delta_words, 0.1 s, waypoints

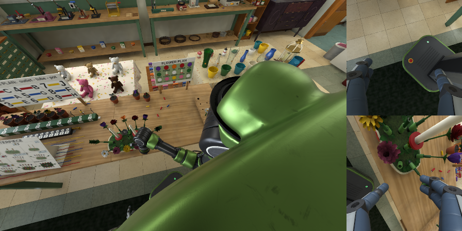R -185 786 268, -12 87 48, 3 -48 88, 65, tips 0 -42 145, 12 41 147, -12 40 146. L -257 1104 -149, 5 89 45, 98 3 -17, 126, tips 0 75 145, 12 -74 147, -12 -74 147. Base. Head -42 57. Camera 1811, 0 85 53, 100 0 0

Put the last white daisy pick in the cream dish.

R right 41 away 23 tipaway 2 ccw 5 tipright 2 open 1t500500500i500500500m500500500 L left 1 tipaway 0 B500500500 E502500
